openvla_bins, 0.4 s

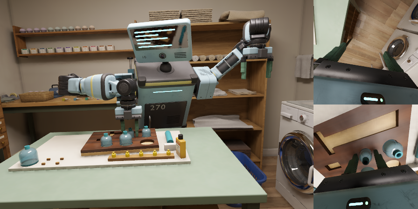R -116 130 896, 5 98 19, 100 -5 0, 46. L 442 -127 900, 4 98 19, 98 -7 16, 110. Base. Camera 344, -4 -98 -19

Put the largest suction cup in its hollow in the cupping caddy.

121 94 119 128 129 128 107 128 128 128 128 128 128 255 128 128 128
